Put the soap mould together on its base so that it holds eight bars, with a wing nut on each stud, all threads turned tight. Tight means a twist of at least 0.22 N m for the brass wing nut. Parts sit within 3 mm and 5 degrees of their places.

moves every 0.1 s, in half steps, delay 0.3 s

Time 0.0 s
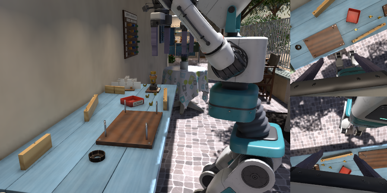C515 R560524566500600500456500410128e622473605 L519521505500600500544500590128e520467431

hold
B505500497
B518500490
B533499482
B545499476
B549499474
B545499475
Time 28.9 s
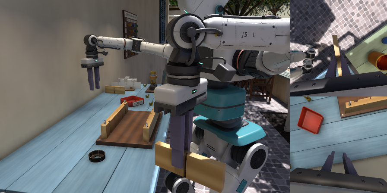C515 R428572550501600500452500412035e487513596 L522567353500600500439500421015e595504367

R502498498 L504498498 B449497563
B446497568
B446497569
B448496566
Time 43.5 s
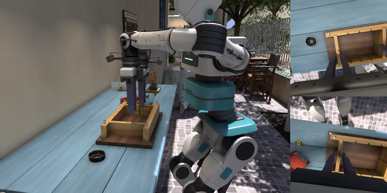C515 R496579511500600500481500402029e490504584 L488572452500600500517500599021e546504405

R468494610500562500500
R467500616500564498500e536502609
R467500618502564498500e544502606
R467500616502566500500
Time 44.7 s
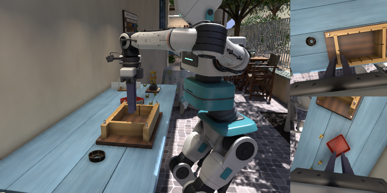C515 R477572580500600499400500497021e516507642 L488572452500600500517500599021e546504405

R465500618502566500500
R467500618502564500500
R467500616502564500500
R465500616502564500500
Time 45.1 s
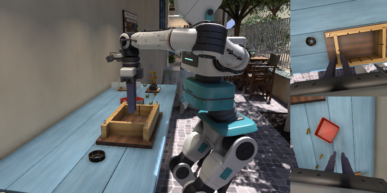C515 R469572606500600499412501547021e528513651 L488572452500600500517500599021e546504405

R465500616502564500500
R465498616502564500500e498494498
R466500614502562500500e487484491
R468506602504556502500e481492491
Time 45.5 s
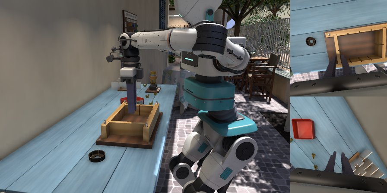C515 R462572632501600499445501584021e533516654 L488572452500600500517500599021e546504405

R472512582504546502500e479496488
R482516551504528502500
R488516521502514502500
R493512508
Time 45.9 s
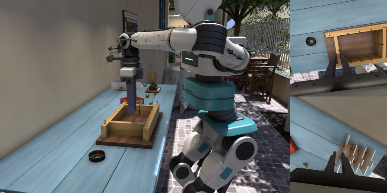C515 R456573656500600499488501599021e530515653 L488572452500600500517500599021e546504405

R496508504502500500500
R498504502
hold
hold
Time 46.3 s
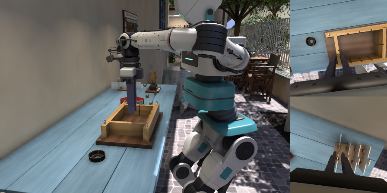C515 R454576661500600499499501600021e528515652 L488572452500600500517500599021e546504405

R498516500 L514500499500502500500
R498534500 L528500496500504500500
R502548500 L533498492500504500500
R500554500 L531500494500504500500
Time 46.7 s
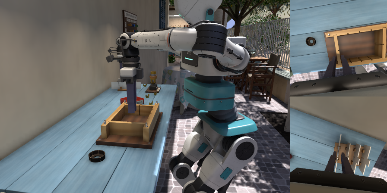C515 R453577661500600500498500600021e528515651 L489572452500600500517500599021e546504405

R500544502 L518500497
R500528500500500500479 L506500498
R500512500
hold
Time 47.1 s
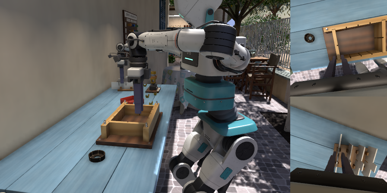C515 R453587662500600500498500600021e528517652 L495572451500600500520500598021e551505401

hold
R500496500
R500478500
R500454498
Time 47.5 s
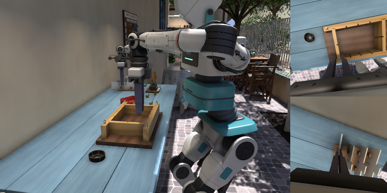C515 R453590662500600500498500600004e528518652 L496572451500600500520500598021e552505401

R500428498
R500410498
R501412484500498500500
R504426466500494500500
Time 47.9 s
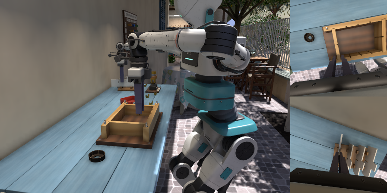C515 R454583661500600500498500600004e528517652 L496572451500600500520500598021e552505401

R507452436500486498500
R511476409500480498500e506488500
R512492391500478500500
R515498383498476500500
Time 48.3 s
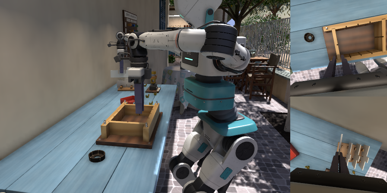C515 R454565656499600500495500600004e528513651 L496572451500600500520500598021e552505401

R515500381498474498500
R515502379498474498500
R515502377498476500500
R513500377498476500500e470478476
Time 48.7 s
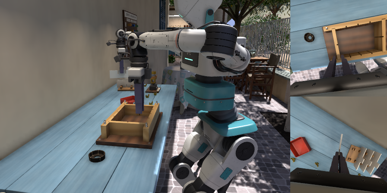C515 R457563632499600501477499597004e529512651 L496572451500600500520500598021e552505401

R515500379496474498500e464472469
R513500379496474500500
R513502379498474500500
R515502379500474500500
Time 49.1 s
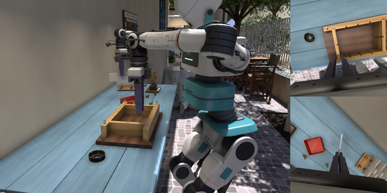C515 R460563605500600501458499591004e523508647 L496572451500600500520500598021e552505401

R515500379498476500500 L500500500
R515500379498476500500e453474434
R515500379498474500500e453472424
R513498381498474500500
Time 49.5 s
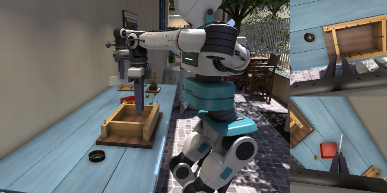C515 R464563578500600501441499581004e513503637 L496572451500600500520500598021e551505401

R513500381498476500500
R515500381498476500500
R515500381498474500500
R515500381500474500500e475490398
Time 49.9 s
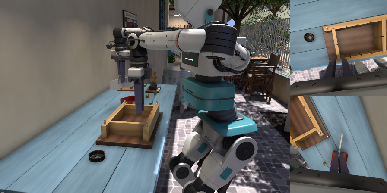C515 R467563551500600500426500568004e502498620 L496572451500600500520500598021e551505401

R513500381500476500500e484492397
R513498381498476502500e490498395
R515498383498476502500
R512500391498476502500
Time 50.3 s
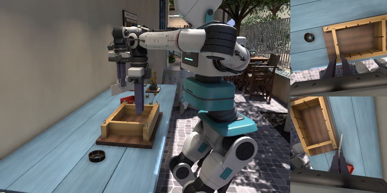C515 R470563524501600501415500552004e494496598 L496572451500600500520500598021e551505401

R511500411498480500500
R507500436498488500500
R502500468498494502500
R499500490
